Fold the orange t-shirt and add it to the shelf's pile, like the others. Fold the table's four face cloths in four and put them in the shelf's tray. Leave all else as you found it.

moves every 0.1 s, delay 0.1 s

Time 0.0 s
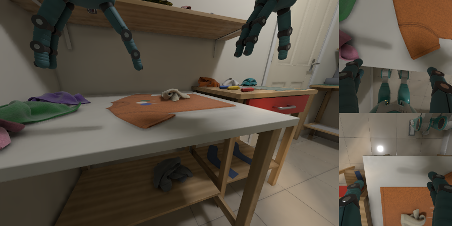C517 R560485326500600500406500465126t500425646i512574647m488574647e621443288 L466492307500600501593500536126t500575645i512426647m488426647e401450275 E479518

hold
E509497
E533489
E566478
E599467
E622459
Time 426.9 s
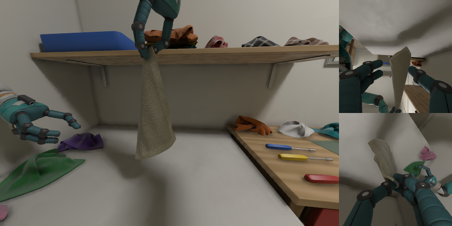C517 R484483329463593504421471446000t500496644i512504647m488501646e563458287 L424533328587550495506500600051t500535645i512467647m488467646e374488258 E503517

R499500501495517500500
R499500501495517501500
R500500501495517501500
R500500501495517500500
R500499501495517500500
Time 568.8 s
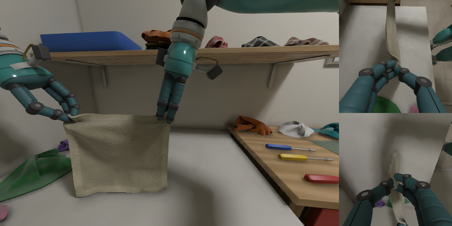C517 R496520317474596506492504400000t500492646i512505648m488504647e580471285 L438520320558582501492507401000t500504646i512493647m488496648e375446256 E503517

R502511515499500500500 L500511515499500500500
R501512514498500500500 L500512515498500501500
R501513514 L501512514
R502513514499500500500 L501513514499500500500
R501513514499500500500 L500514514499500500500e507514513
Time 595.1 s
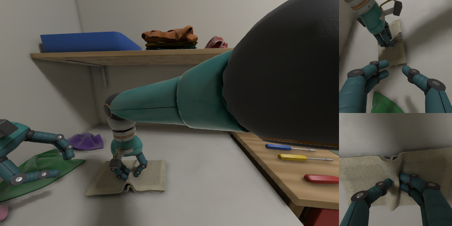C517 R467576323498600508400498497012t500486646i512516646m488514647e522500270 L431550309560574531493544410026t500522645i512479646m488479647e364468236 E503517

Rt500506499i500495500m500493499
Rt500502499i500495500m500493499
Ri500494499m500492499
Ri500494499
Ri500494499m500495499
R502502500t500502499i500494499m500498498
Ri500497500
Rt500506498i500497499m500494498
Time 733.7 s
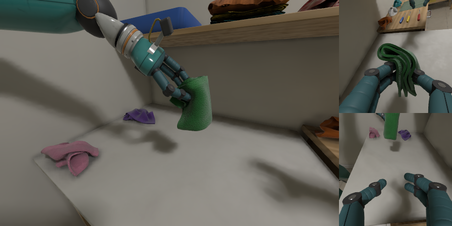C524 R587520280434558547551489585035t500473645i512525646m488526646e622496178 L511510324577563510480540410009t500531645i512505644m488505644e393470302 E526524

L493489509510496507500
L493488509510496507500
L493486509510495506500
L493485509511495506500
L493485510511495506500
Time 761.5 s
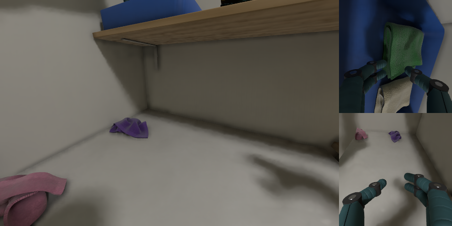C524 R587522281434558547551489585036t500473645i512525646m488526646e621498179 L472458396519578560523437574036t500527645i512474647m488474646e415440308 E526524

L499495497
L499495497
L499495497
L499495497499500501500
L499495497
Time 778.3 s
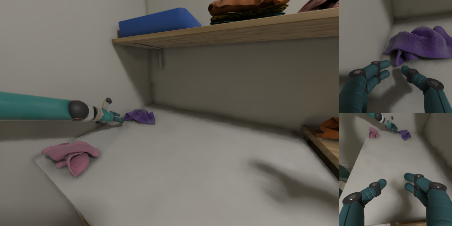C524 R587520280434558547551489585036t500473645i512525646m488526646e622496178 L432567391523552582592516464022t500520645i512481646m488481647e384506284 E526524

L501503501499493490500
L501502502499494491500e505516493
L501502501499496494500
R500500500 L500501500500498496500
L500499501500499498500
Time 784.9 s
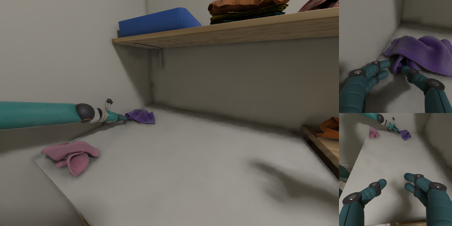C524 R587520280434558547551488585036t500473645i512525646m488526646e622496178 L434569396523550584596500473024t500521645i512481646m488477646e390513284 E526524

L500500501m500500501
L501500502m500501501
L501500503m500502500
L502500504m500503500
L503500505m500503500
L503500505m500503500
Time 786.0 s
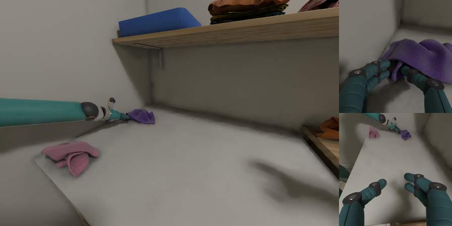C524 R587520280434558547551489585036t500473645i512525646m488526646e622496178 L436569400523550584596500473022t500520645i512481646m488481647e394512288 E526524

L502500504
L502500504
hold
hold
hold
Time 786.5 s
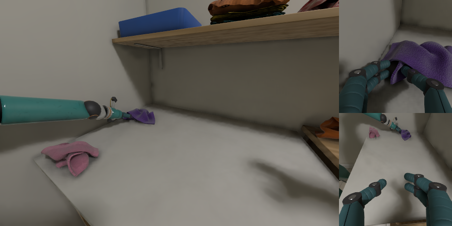C524 R587520280434558547551489585036t500473645i512525646m488526646e622496178 L437568402523550584596500473022t500520645i512481646m488481647e395512289 E526524

hold
Li500501500m500501500
Lt500496500i500505500m500505500
hold
Lt500496500i500505500m500505500
Lt500496500i500505500m500505500
Lt500496500i500505500m500505500
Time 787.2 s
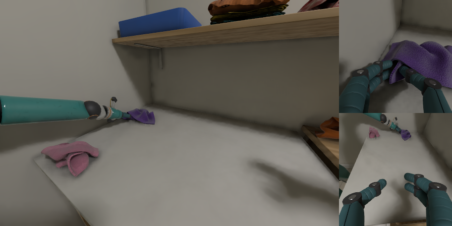C524 R587520280434558547551489585036t500473645i512525646m488526646e622496178 L437568402523550584596500473012t500516645i512487647m488486647e395512289 E526524

Lt500496500i500505500m500505500
Lt500496500i500505500m500505500
Lt500496500i500505500m500505500
Lt500496500i500505500m500506500
Lt500496500i500505500m500506500
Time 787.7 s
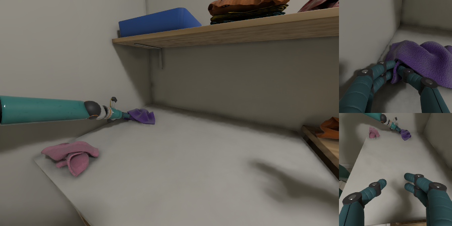C524 R587520280434558547551489585036t500473645i512525646m488526646e622496178 L437568402523550584596500473000t500510645i512493647m488493647e395512289 E526524

Lt500495500i500506500m500506500
Lm500506499
Lt500497499i500503499m500504499
Lt500492497i500507497m500508497
Lt500488494i500510495m500511495
Lt500487494i500511495m500512495
Lt500487494
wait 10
L500499497499501501500
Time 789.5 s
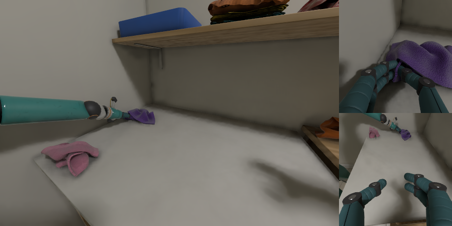C524 R587520280434558547551489585036t500473645i512525646m488526646e622496178 L437568402523550584596500473000t500509646i512496647m488496648e395512289 E526524

L501497493499502503500
L501495489499503505500
L501494486498503506500
L501493484498503507500
L502492484498504508500
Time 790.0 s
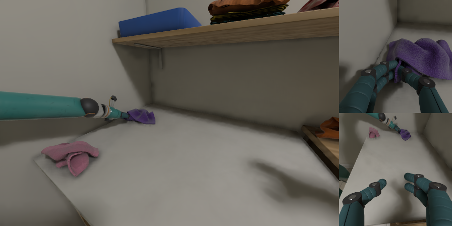C524 R587520280434558547551489585036t500473645i512525646m488526646e622496178 L437566396522554581595508468000t500509646i512496647m488496648e389507287 E526524

L503491484498504508500e488481501
L503491485497504508500e489480502
L503490486497504508500e491482502
L504490486497505508500
L505488488498506508500
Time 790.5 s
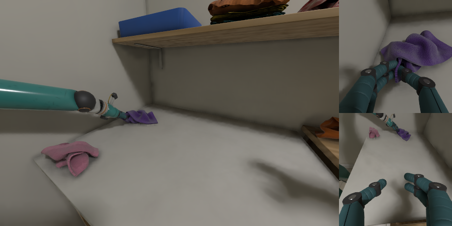C524 R587520280434558547551489585036t500473645i512525646m488526646e622496178 L439560387520561577589521460000t500509646i512496647m488496648e384498288 E526524

L505489489498507509500
L505488489498508509500
L505487489497508509500m500511495
L504487490497508509500
L505486490497509509500
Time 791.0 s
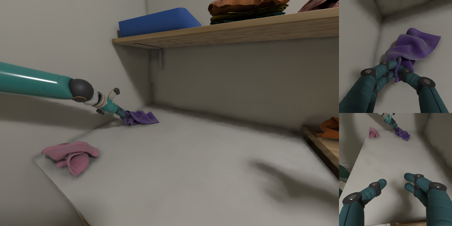C524 R587520280434558547551489585036t500473645i512525646m488526646e622496178 L442554381519567571578534447000t500509646i512496647m488496648e381487290 E526524

L505486490497509509500
L506485490498508509500
L506485490498508509500
L506484491497509509500
L506484491497509509500
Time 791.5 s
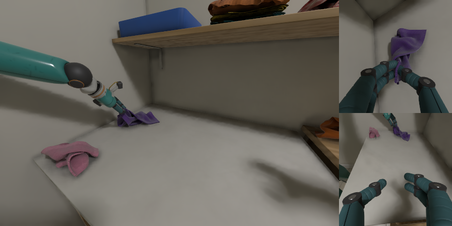C524 R587520280434558547551489585036t500473645i512525646m488526646e622496178 L445546375518574565561544434000t500509646i512496647m488496648e380478291 E526524

L506484492498508509500
L507485491498508509500
L507484491497508509500
L507484491497508509500
L507485492498509509500
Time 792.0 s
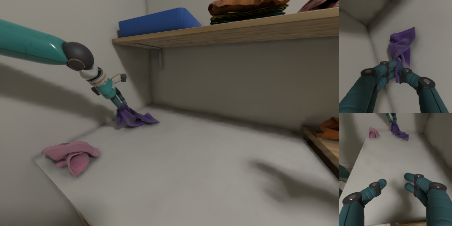C524 R587520280434558547551489585036t500473645i512525646m488526646e622496178 L448537370514579559542550424000t500509646i512496647m488496648e381471293 E526524

L508486492498509509500
L508486492497508509500e505490505
L508486491497508508500
L507485491498508506500
L508486491498508505500
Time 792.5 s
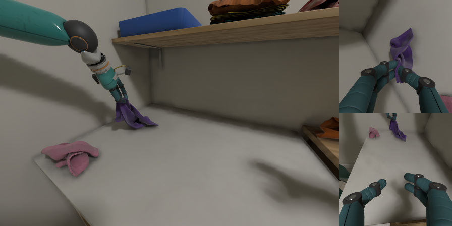C524 R587520280434558547551489585036t500473645i512525646m488526646e622496178 L452530365511583554521551417000t500509646i512496647m488497648e383467295 E526524

L508486492497508505500
L509486492497508505500
L509486491498508505500
L509486491498508505500
L509486492497508505500
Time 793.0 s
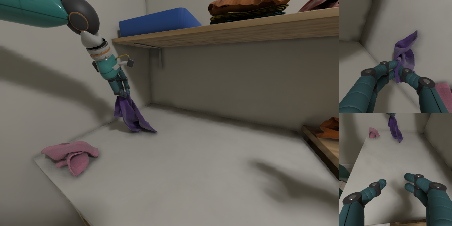C524 R587520280434558547551489585036t500473645i512525646m488526646e622496178 L457522360510587549503549413000t500509646i512496647m488497648e385464296 E526524

L509486492497508506500
L508487492498507505500
L505492495499504503500
hold
hold
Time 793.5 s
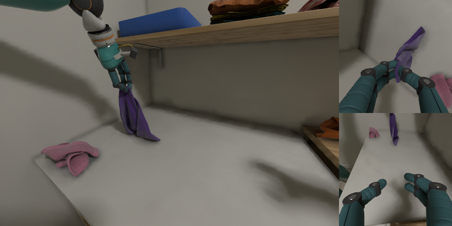C524 R587520280434558547551489585036t500473645i512525646m488526646e622496178 L460517357508589545491546412000t500509646i512496647m488497648e388462298 E526524

hold
hold
hold
hold
L504494496499504502500
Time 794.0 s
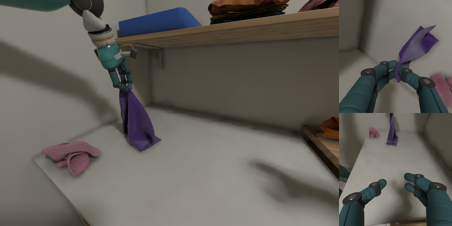C524 R587520280434558547551489585036t500473645i512525646m488526646e622496178 L460517357508589545491546412000t500509646i512496647m488497648e388462298 E526524

L508488493498507504500
L510486491498508505500
L510487491498508506500
L510487491497508506500
L510487492497508505500
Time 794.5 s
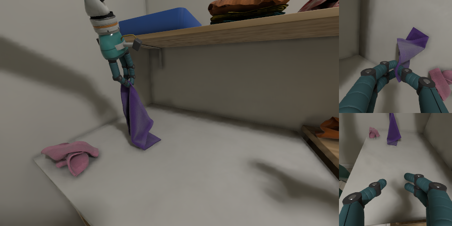C524 R587520280434558547551489585036t500473645i512525646m488526646e622496178 L465510352506591541474541412000t500509646i512496647m488497648e392461301 E526524

L510487492497508505500
L510487492498508506500
L511487491498508506500
L510488491498508505500
L510488492497508505500
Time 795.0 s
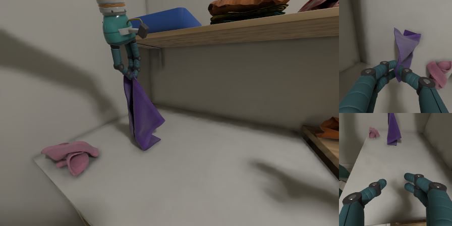C524 R587520280434558547551489585036t500473645i512525646m488526646e622496178 L470503348503593536457534416000t500509646i512496647m488497648e398459305 E526524

L511488492497508505500e514493506
L512489491498508505500e513492506
L511489492498508504500
L511491491497508504500
L512487492499507504500
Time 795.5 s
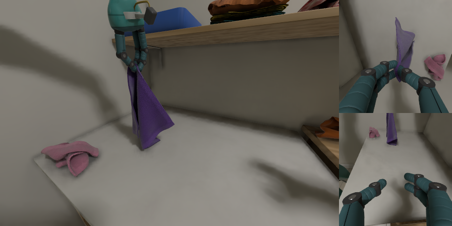C524 R587520280434558547551489585036t500473645i512525646m488526646e622496178 L476497343500595532442526422000t500509646i512496647m488497648e405455308 E526524

L512489491498507504500
L512490491498508504500
L512490491498508504500
L513490491498508504500
L513490492498508504500e514490503
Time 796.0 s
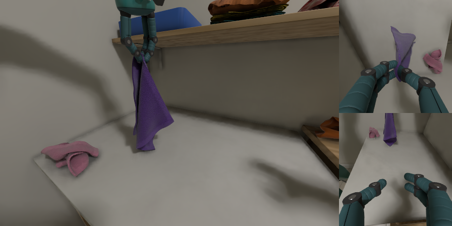C524 R587520280434558547551489585036t500473645i512525646m488526646e622496178 L483491338497596529430518431000t500509646i512496647m488497648e413453311 E526524

L513490492498508503500e513484501
L513490491498507503500e513482500
L513491491498507504500e514482499
L513491491498508504500e515483499
L514491491498508504500e515485499
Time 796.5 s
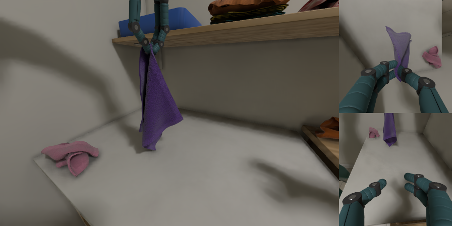C524 R587520280434558547551488585036t500473645i512525646m488526646e622496178 L490486333494596526419511442000t500509646i512496647m488497648e421444311 E526524

L513493491498507503500e515488500
L512491492498507503500e513487498
L509494494498505503500e510489498
L507495496499504502500e507490498
L503499498
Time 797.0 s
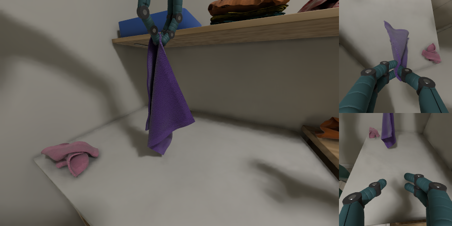C524 R587520280434558547551489585036t500473645i512525646m488526646e622496178 L496483329491597524413504451000t500509646i512496647m488497648e428438310 E526524

L501499499
hold
hold
hold
hold
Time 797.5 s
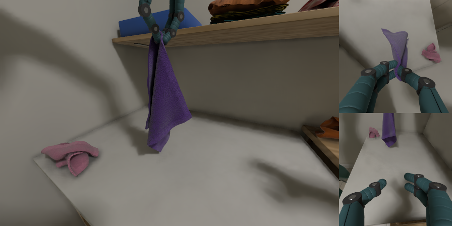C524 R587520280434558547551489585036t500473645i512525646m488526646e622496178 L496482329491597524413504451000t500509646i512496647m488497648e428437310 E526524

hold
hold
hold
hold
hold
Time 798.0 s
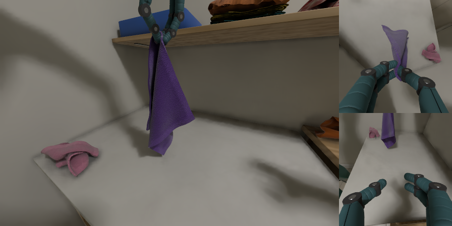C524 R587520280434558547551489585036t500473645i512525646m488526646e622496178 L496482329491597524413504451000t500509646i512496647m488497648e428437310 E526524

hold
hold
hold
hold
hold
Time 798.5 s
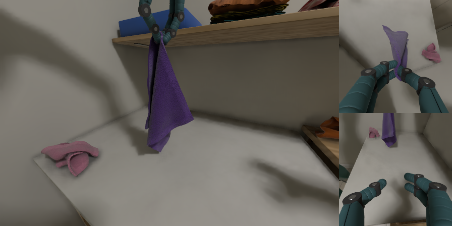C524 R587520280434558547551489585036t500473645i512525646m488526646e622496178 L496482329491597524413504451000t500509646i512496647m488497648e428437310 E526524

hold
hold
hold
hold
hold
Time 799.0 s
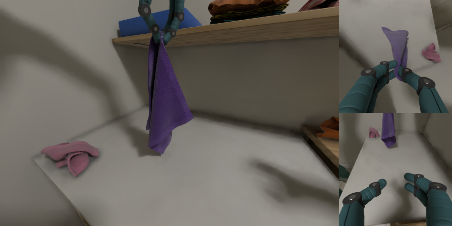C524 R587520280434558547551489585036t500473645i512525646m488526646e622496178 L496482329491597524413504451000t500509646i512496647m488497648e428437310 E526524

hold
hold
hold
hold
hold
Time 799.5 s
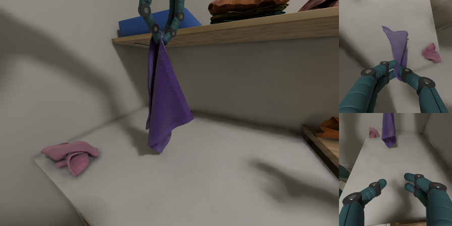C524 R587520280434558547551489585036t500473645i512525646m488526646e622496178 L496482329491597524413504451000t500509646i512496647m488497648e428437310 E526524

hold
hold
hold
hold
hold
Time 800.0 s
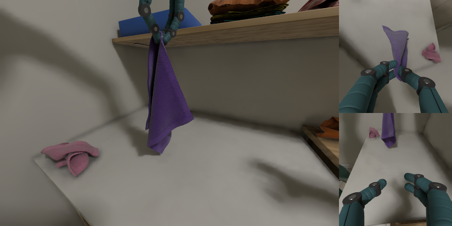C524 R587520280434558547551489585036t500473645i512525646m488526646e622496178 L496482329491597524413504451000t500509646i512496647m488497648e428437310 E526524

hold
hold
hold
hold
hold
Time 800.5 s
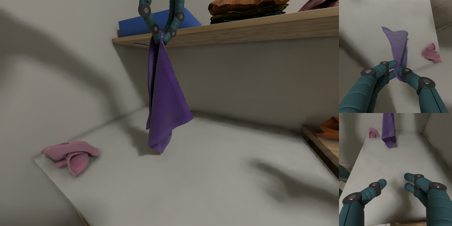C524 R587520280434558547551489585036t500473645i512525646m488526646e622496178 L496482329491597524413504451000t500509646i512496647m488497648e428437310 E526524

hold
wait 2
R496501502500500501500t500505500i500495500m500495500 L500500500500501500500
R491502504501500502500 L500500500500502500500
R486503506501500503500t500505500 L500500500500504500500
R482504507501500504500t500501500i500499500m500499500 L500499500500505500500
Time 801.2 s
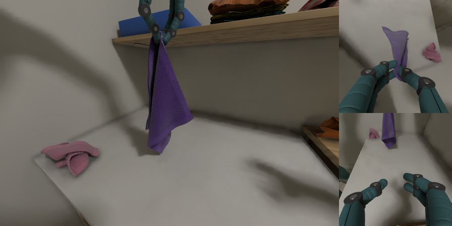C524 R584520281432556548551489585028t500477645i512522646m488522646e621498179 L496482329491597524412504453000t500509646i512496647m488497648e427437310 E526524

R479504509501500504500t500507498i500495499m500495499 L500499500500505500500
R478505510501500504500t500502500i500498500m500498500 L500500500500505500500
R478505510501500504500t500506498i500496499m500496499 L499500500500505500500
R478505510502500505500t500498501i500501501m500501501 L499500500500506500500
R478505509502500505500i500501501m500500501 L500500500500506500500
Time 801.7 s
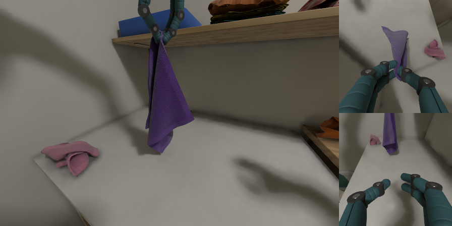C524 R573523286428550549552491585019t500482644i512518646m488519646e618505184 L496482329494597525407504462000t500509646i512496647m488497648e426438310 E526524

R478506509501500505500 L500500500500505500500
R478505510501500504500 L500500500500505500500
R478504510502500504500 L500500500500506500500
R478505509502500505500 L500500500500506500500
R478505509501500505500 L500499500500505500500
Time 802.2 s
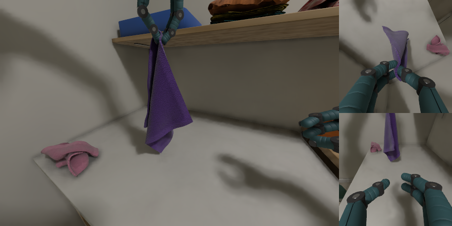C524 R560525291424542550552493585023t500480645i512520647m488519647e614512189 L496482329496597526404504473000t500509646i512496647m488497648e425438310 E526524

R478505509501500504500 L500499500500505500500
R478505509501500504500 L500500500500506500500
R478505510501500505500 L499500500500506500500
R478506510502500505500 L499500500500505500500
R478505510502500504500e490509509 L500500500500505499500
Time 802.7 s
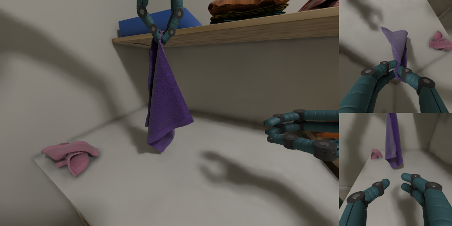C524 R548527297420533550553497585023t500480645i512520647m488519647e608519195 L496482329499597526402504483000t500509646i512496647m488497648e423439310 E526524

R478506509501500504500 L501500500500505499500
R478505509501500505500 L500500500500506500500
R478506509501500505500 L500501500500506501500
R479504509502500504500 L500499500500505500500
R481504508501500503500 L500499500500504500500
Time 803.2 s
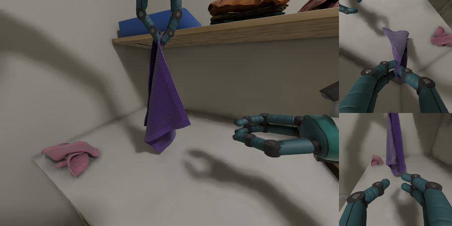C524 R536530302418525551553499585023t500480645i512520647m488519647e601525200 L496482329502597526400504493000t500509646i512496647m488497648e422439309 E526524

R485504506501500503500 L499500500500504500500
R489502505 L500500500500503500500
R495501503500500501500
R498500501
hold
